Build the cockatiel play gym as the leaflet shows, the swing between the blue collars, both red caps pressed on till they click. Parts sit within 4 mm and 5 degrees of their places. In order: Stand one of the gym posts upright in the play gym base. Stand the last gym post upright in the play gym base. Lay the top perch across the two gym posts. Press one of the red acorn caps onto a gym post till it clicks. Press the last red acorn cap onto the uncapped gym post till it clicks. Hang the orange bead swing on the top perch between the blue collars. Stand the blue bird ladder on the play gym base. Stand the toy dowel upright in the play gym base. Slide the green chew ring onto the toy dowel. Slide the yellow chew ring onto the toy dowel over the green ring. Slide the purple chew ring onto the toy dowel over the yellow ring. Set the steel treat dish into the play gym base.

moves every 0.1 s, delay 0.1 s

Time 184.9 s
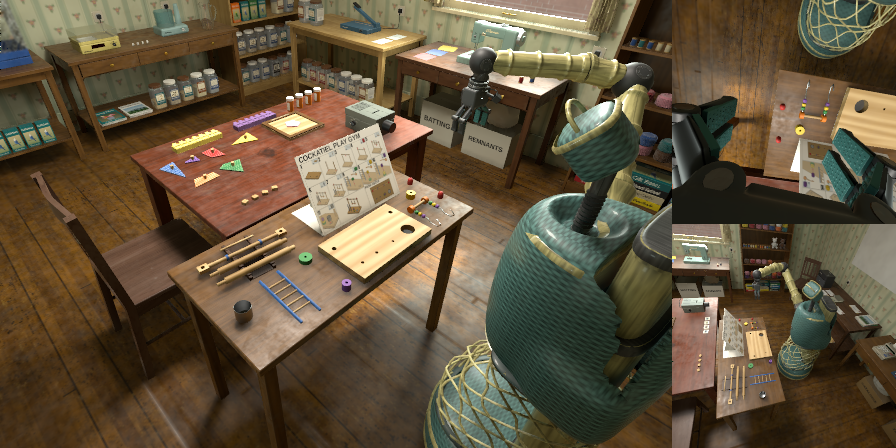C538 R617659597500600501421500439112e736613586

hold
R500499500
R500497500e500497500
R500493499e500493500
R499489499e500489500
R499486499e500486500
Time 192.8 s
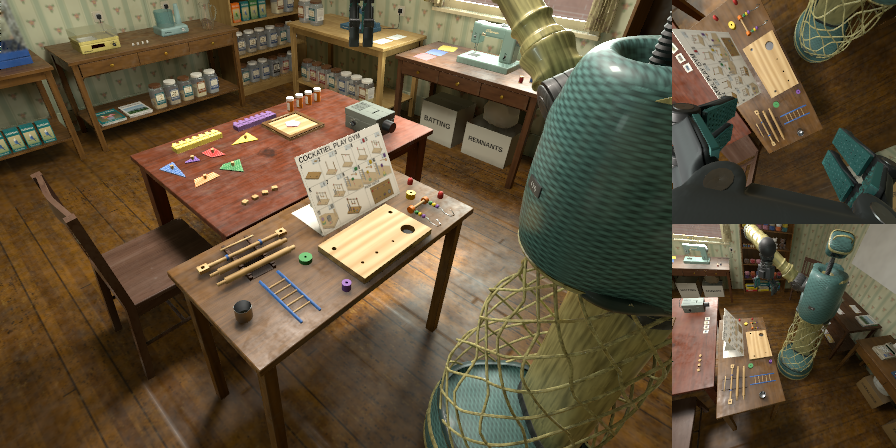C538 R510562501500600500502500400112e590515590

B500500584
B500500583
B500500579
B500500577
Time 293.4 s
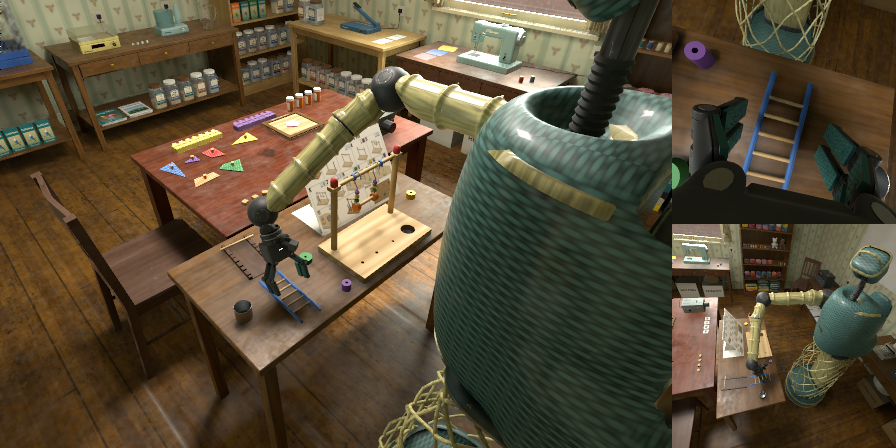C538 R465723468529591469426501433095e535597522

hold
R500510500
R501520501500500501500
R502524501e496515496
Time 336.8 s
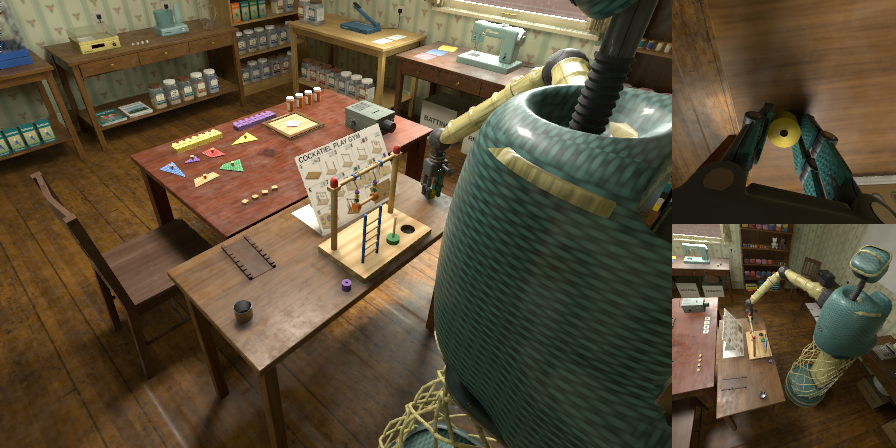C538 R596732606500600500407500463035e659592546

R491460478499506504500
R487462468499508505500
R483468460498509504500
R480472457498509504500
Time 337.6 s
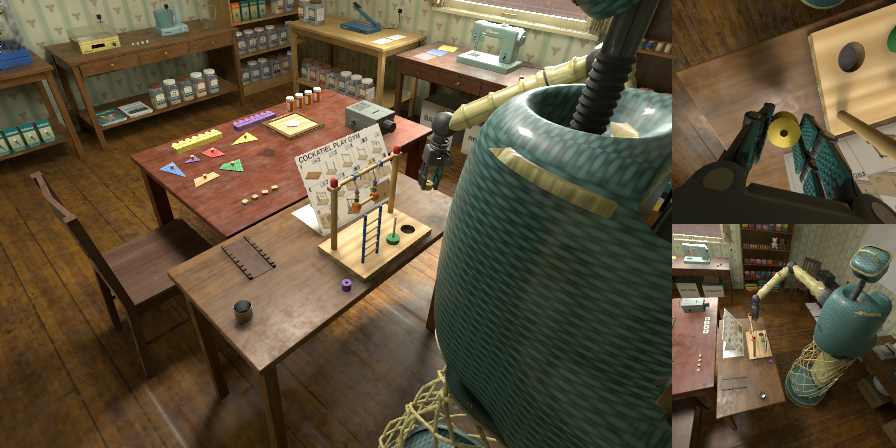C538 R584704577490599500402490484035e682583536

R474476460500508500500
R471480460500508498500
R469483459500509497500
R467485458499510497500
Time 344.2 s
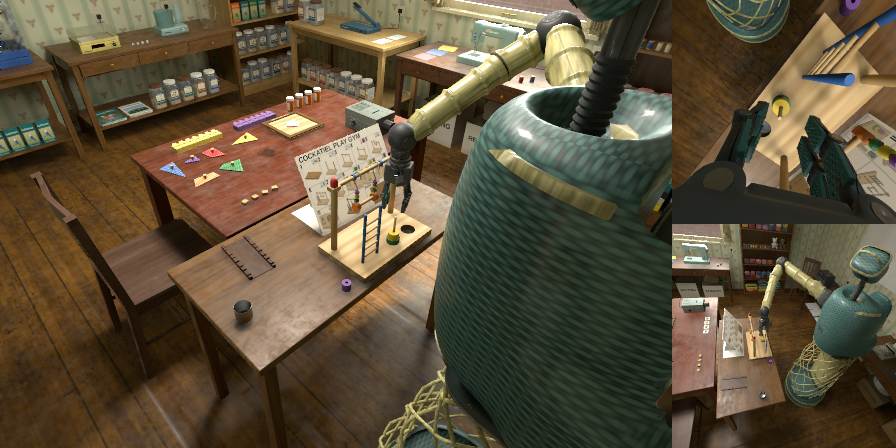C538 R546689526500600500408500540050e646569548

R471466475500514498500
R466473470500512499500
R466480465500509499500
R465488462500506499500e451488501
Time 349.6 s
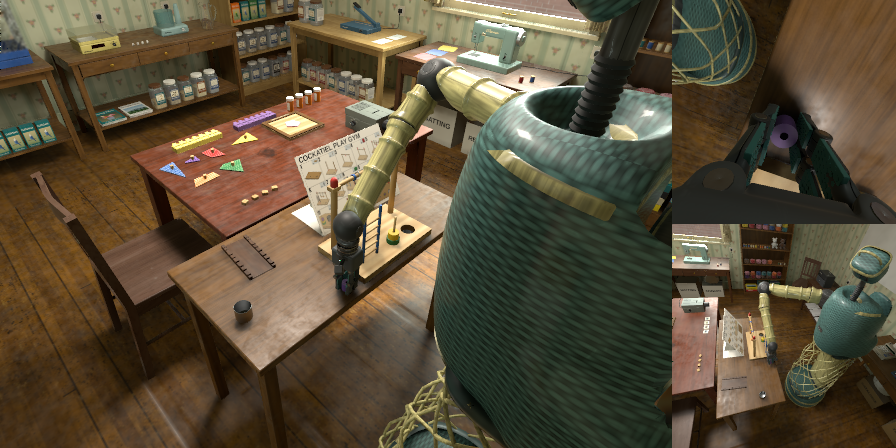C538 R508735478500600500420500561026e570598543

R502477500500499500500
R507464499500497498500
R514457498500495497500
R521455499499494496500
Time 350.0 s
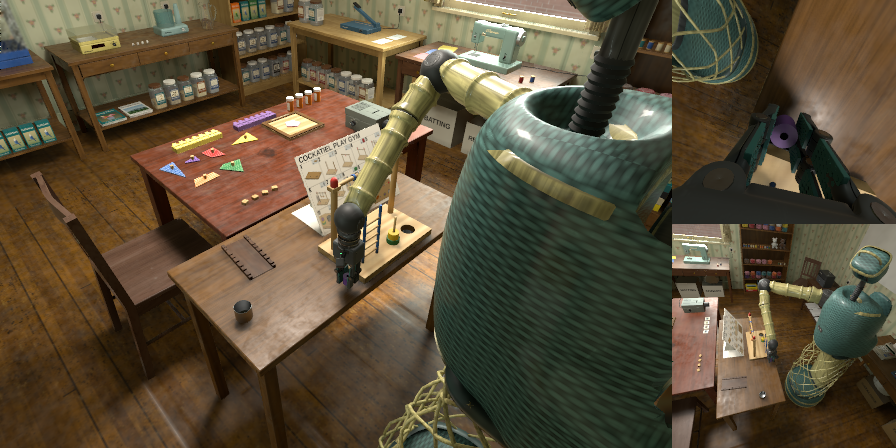C538 R509726479500600500419500559026e572590544

R527456501498494496500e527465506
R531458505498494496500e535469507
R533461510498494496500e540469507
R533466516497495497500
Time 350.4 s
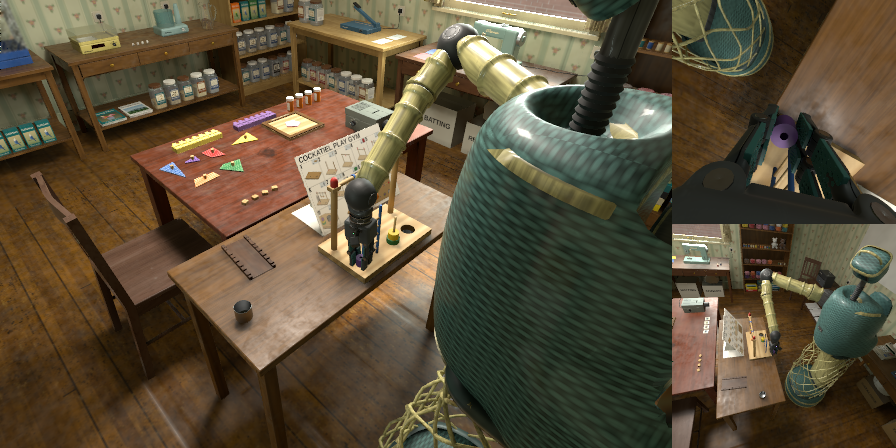C538 R520707479505600499414504552026e583575546

R534469522497496497500
R534473528498496498500
R533476533498496499500
R531480538498495499500e564490500
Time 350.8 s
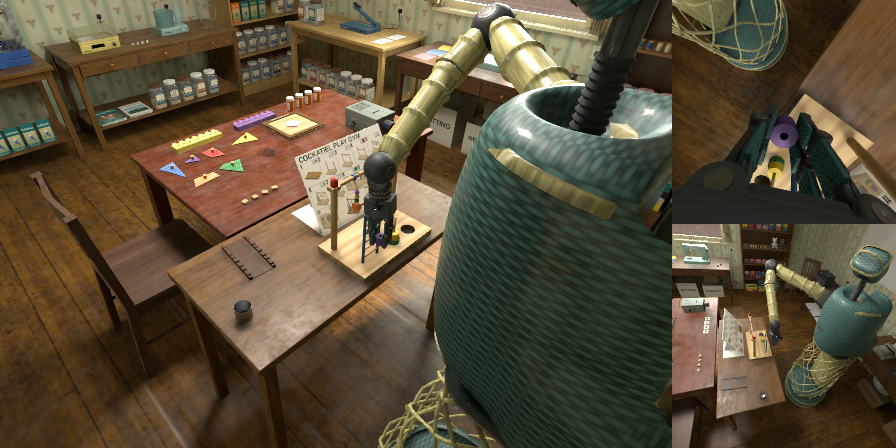C538 R534693488507600496411509545026e606564549

R529484540499495500500e563495498
R525487544500494501500e558498495
R520490548501494502500e553500494
R512496549502494503500e539504494
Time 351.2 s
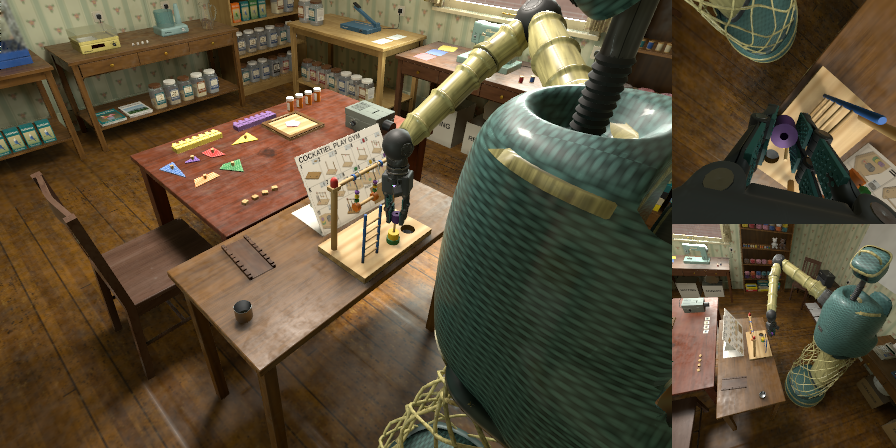C538 R546686506506600494408508538026e634561548

R505502550503493503500e527506496
R499512543504493503500
R496518532503495503500
R497519517502497502500
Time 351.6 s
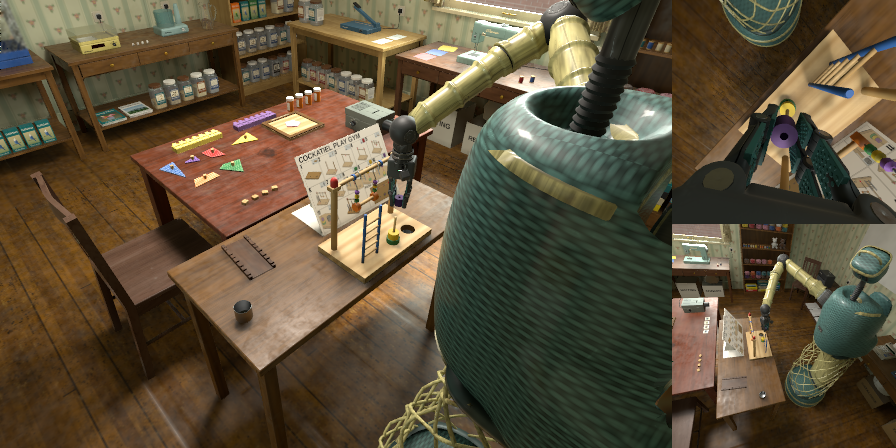C538 R549687526502600497404503529026e646563546

R499515506
R500510500
R500506499
hold
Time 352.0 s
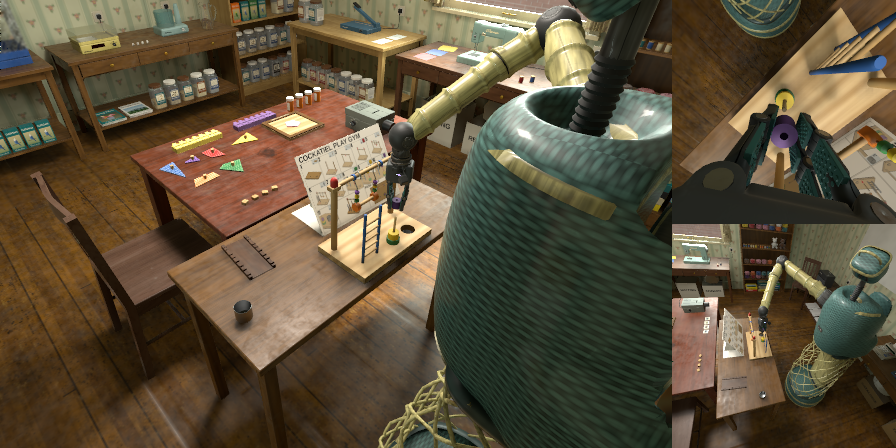C538 R549694530501600499404501526026e645566547

R498501499
hold
hold
hold
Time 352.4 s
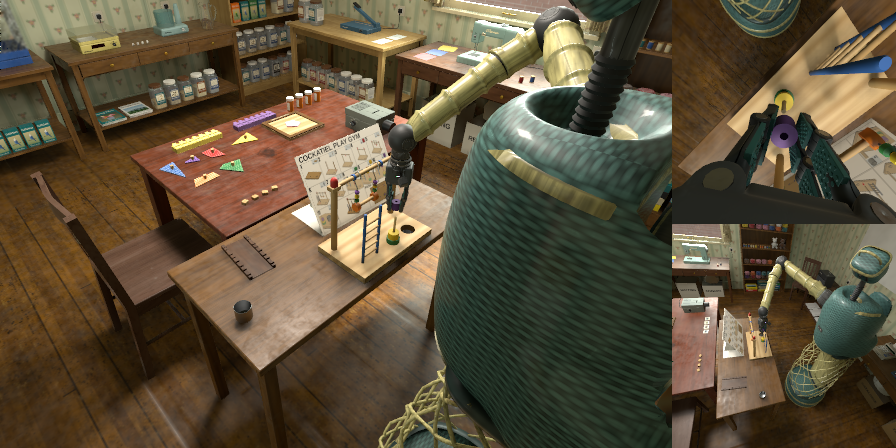C538 R548695530501600499404501527026e644566548

hold
hold
R501500500
hold
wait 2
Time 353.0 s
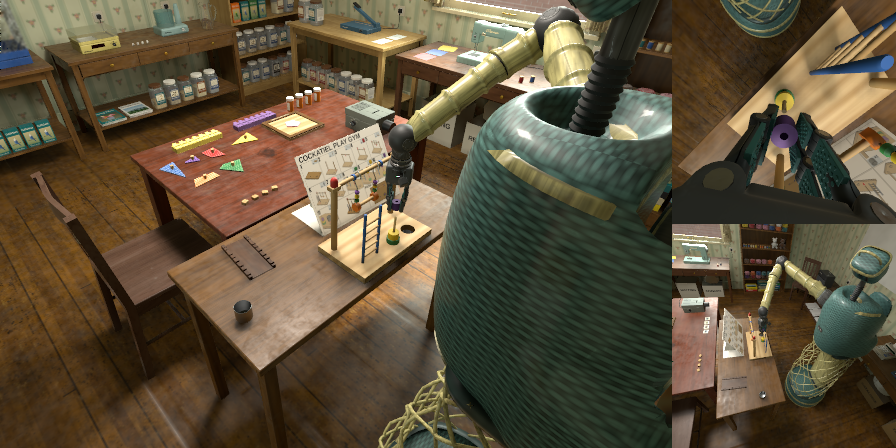C538 R549695530500600499404501526026e644566547

hold
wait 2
R500505494501500501500
R500510490
R500512491
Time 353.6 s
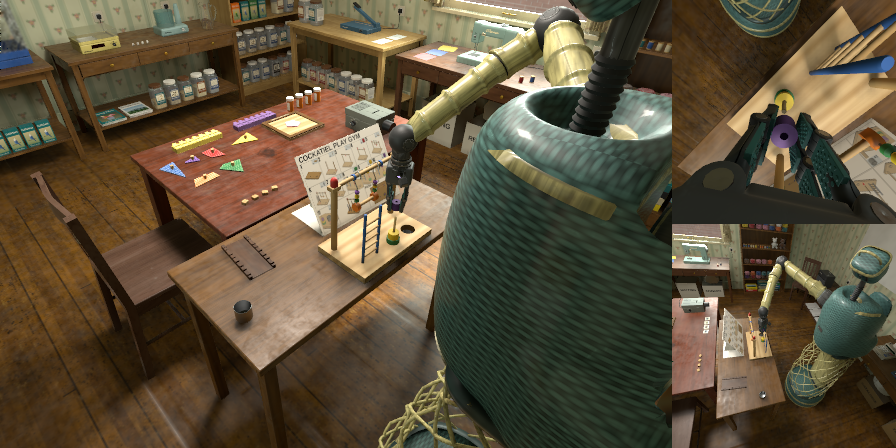C538 R549695530500600500404500527026e644567548

R500512496
R500511500
R499509500
R500509499
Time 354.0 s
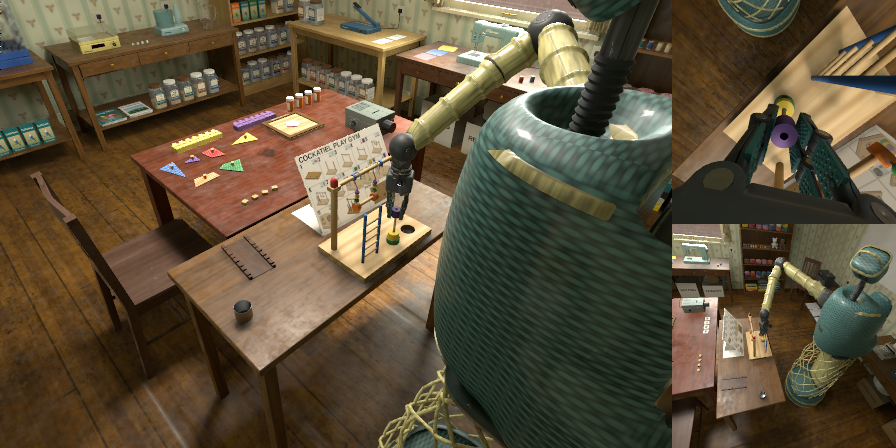C538 R549701528500600500404500526026e641569549

R500510499
R500512500
R500515500
R500521499e491514503
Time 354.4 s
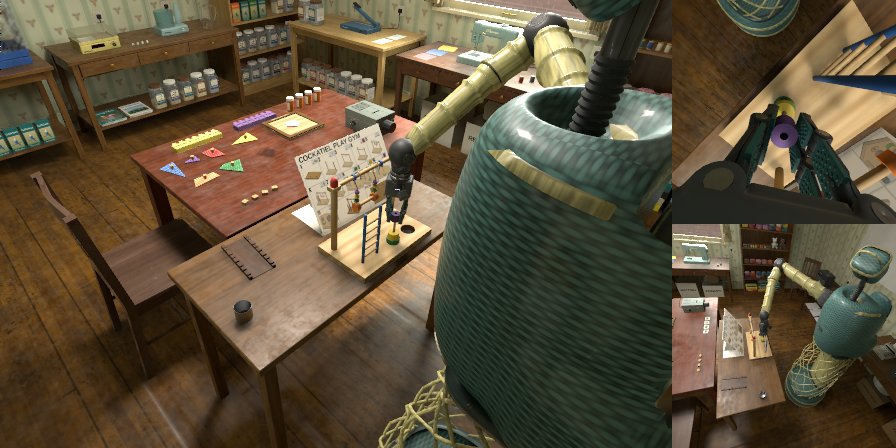C538 R549705527500600500404500527026e638571549

R499523499
R500519499
R500512500
R500509500
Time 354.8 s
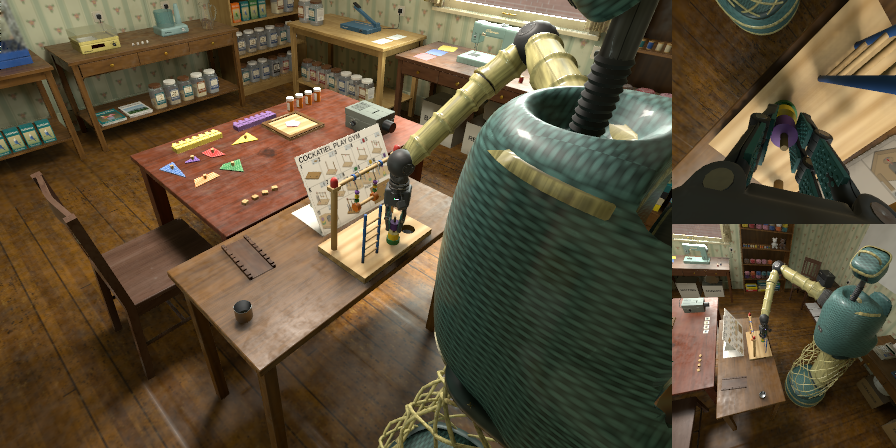C538 R549714527500600500404500526026e634576551

R500507500
hold
hold
R500500499
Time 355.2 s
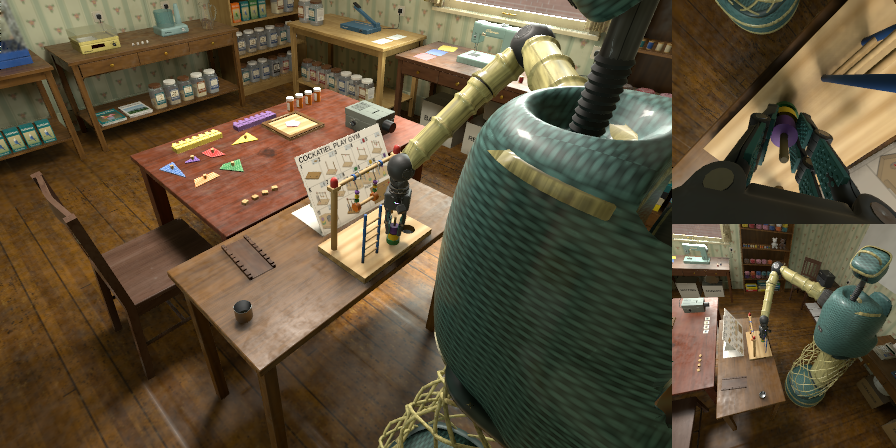C538 R549717528500600500404500527026e633577551

hold
R499500499500500500516
hold
hold
hold
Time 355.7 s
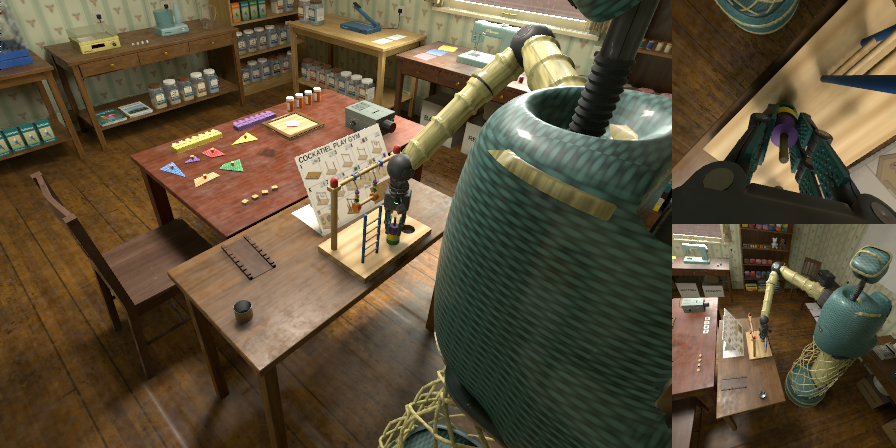C538 R549717527500600500404500527026e633577551

hold
hold
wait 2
R500487499
R500474499
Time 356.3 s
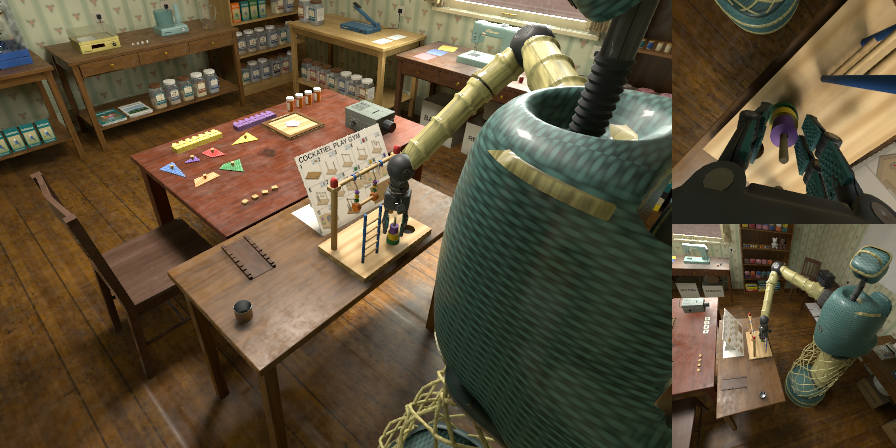C538 R549717527500600500404500527042e633577551

R500460500
R499452499e522479493
R496447498500501500500e522478492
R492447496499502500500e514478492
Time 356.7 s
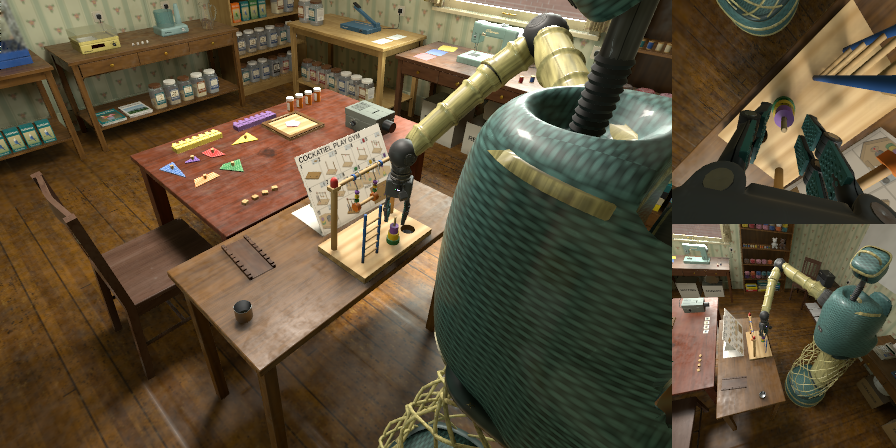C538 R548702527499600500404499527042e640569549

R483450493e500477494
R474455487499502499503e486477497
R466465479499502499500e471480500
R460475473499502500508
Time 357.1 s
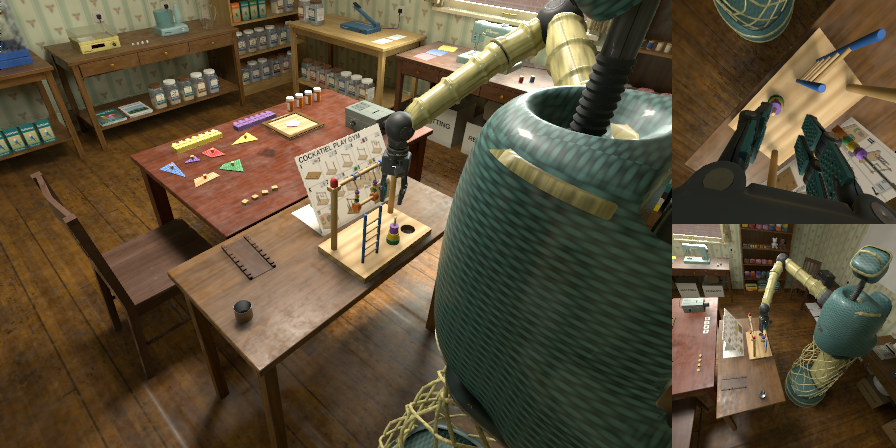C538 R542681524499600499404499529043e642560546

R458486468498502501500
R458493466498502501507
R459498464498501501500
R459502463497501501506
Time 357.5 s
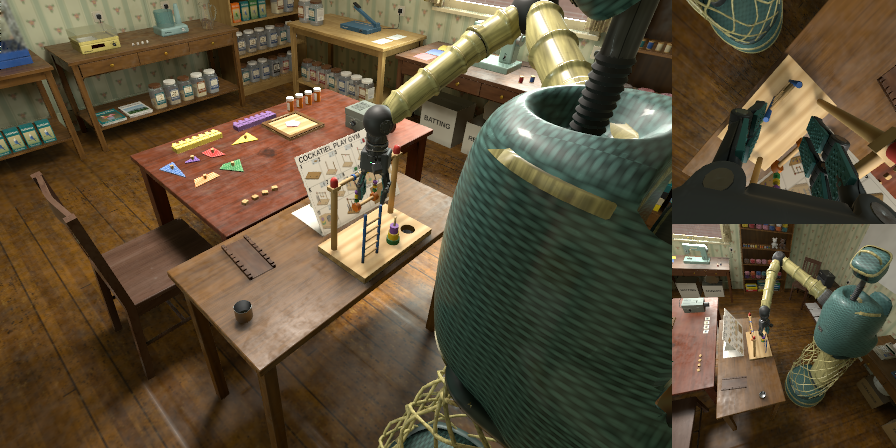C538 R525673511499600497405499532059e622553546

R458505463497501502500
R458508464497500502504
R457511466498500502500
R457513467498500502500e449513493
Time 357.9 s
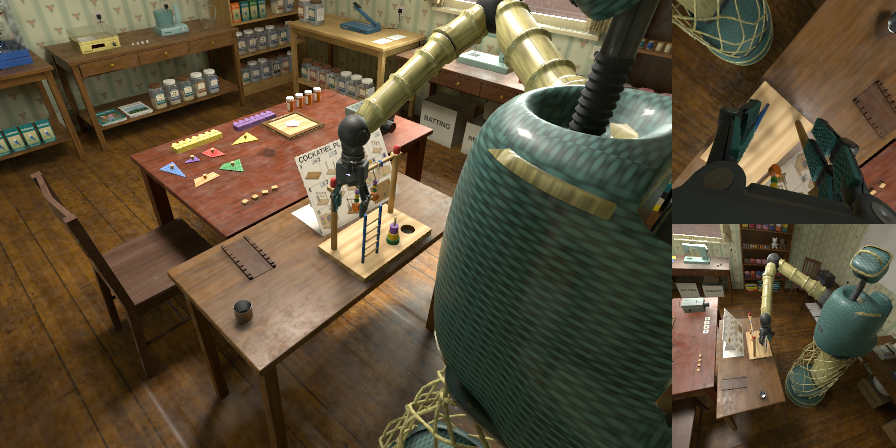C538 R507675496497600494406499533070e599553545

R456515469498500502500
R455517472498500502500
R455518475
R455518475499501501500
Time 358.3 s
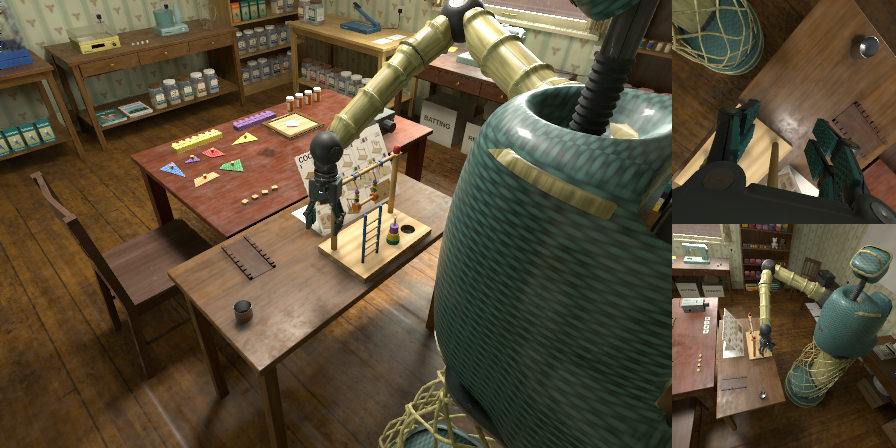C538 R488681483496600492406499533069e576558541

R454518476
R454518476
R455519476
R455520475501501500500
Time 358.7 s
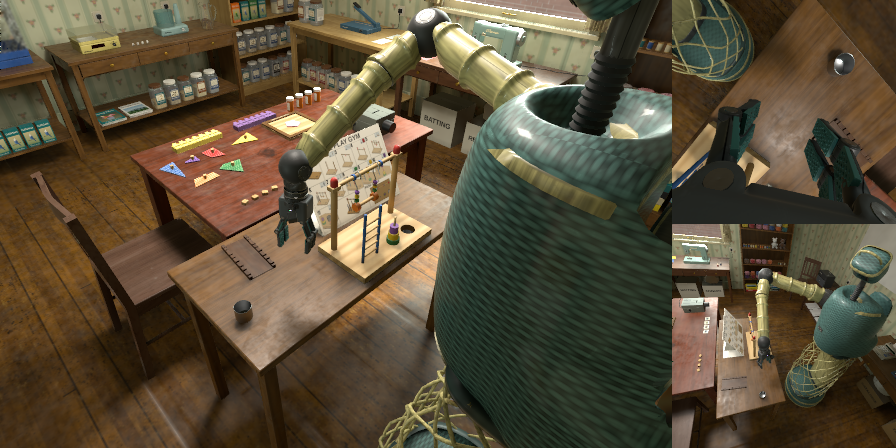C538 R469689473496599491406499534069e555566533

R456520475503501499500
R456521474503501499500
R457523474503501500500
R460526475503502499500
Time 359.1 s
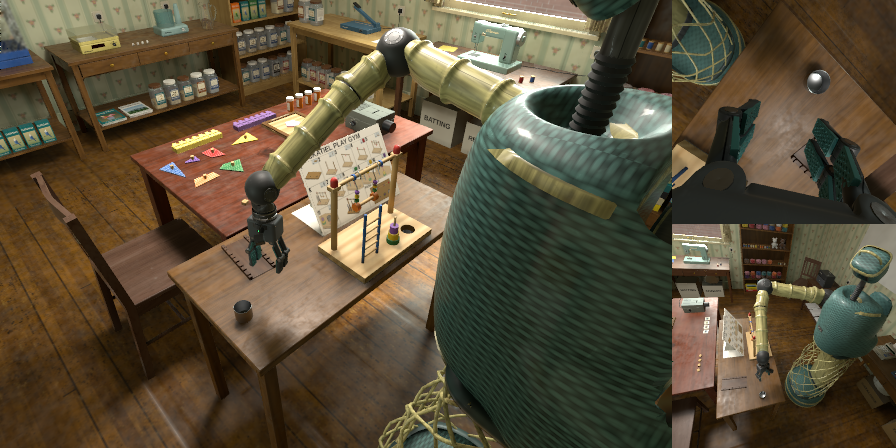C538 R450697462498600493406500535069e535575521

R464530476504502499500
R470532479504501500500
R481530486503501500500
R491525494
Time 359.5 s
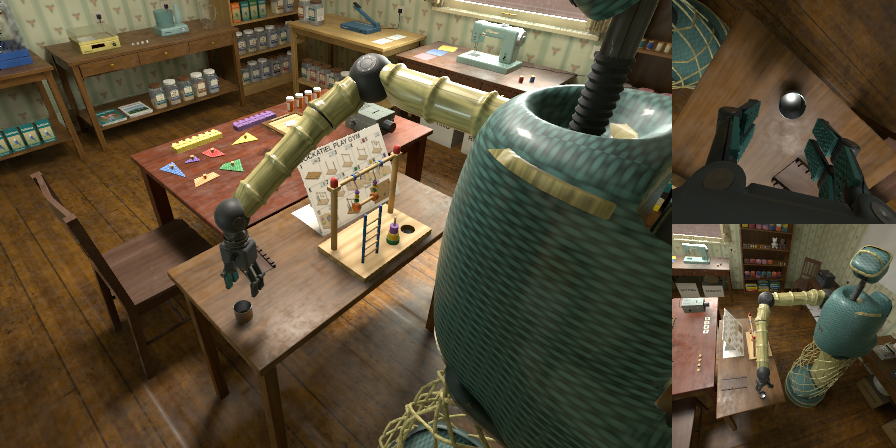C538 R434710451500600498407501537069e519586506

R496517499
R499510500
R499504500501500500500
hold
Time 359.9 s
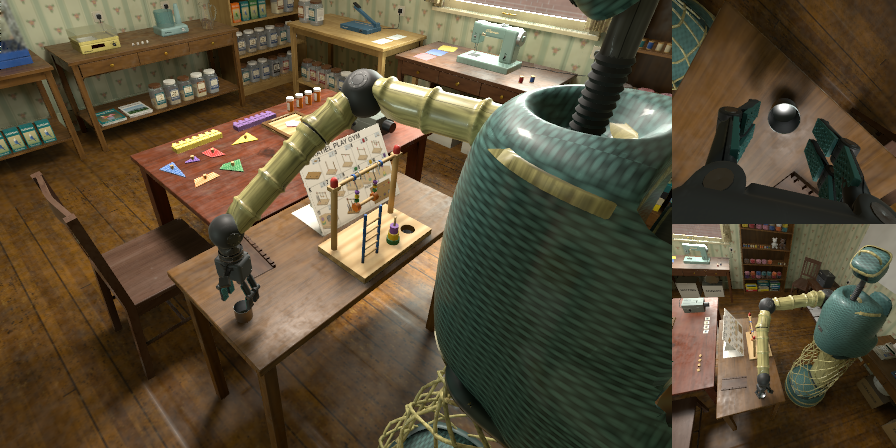C538 R432718450500600499407501538069e516592502

R500500501
hold
R501500501
hold
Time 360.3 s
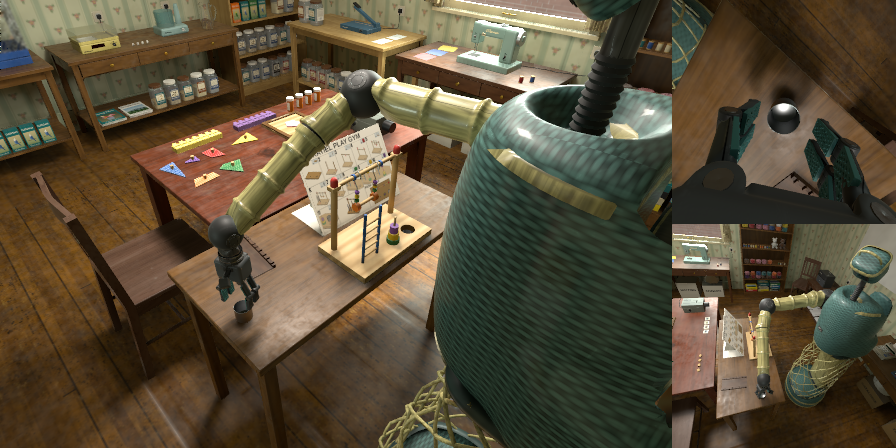C538 R432718450501600500407501538069e516593502

hold
hold
R500509500
R500519500500500501500
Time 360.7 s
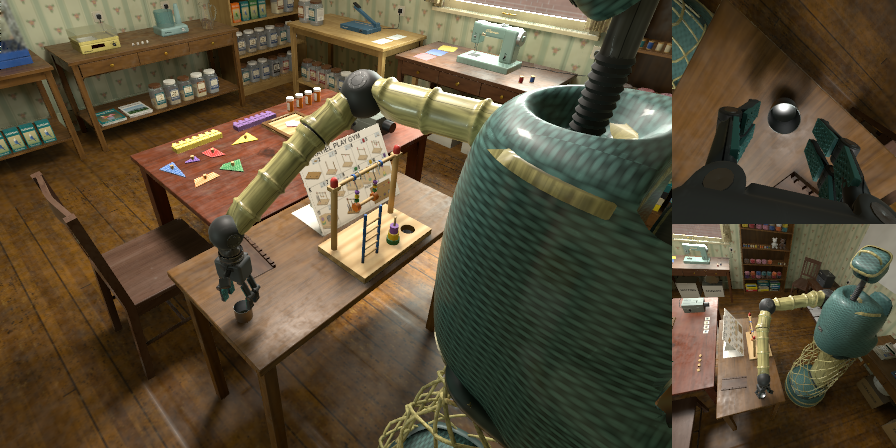C538 R432718450501600500407501538069e516592502

R501523499
R500520500
R500514500
R501509499
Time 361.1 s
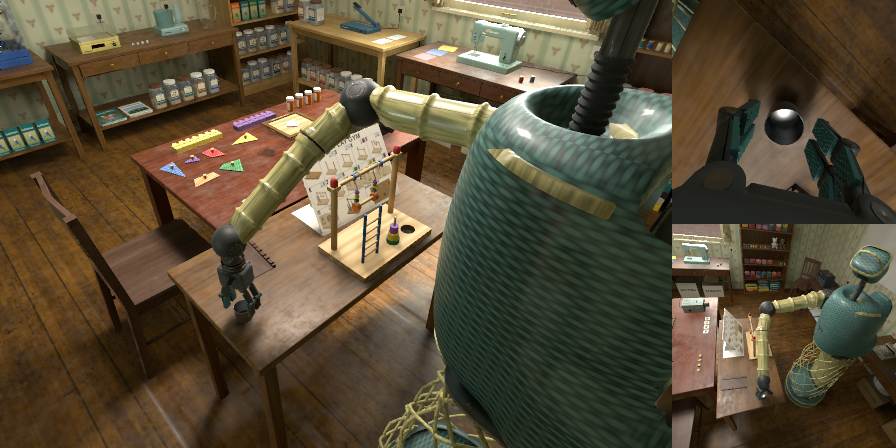C538 R432727450500600500407500538069e515598500

R500504500
R500502500
R500501500
hold
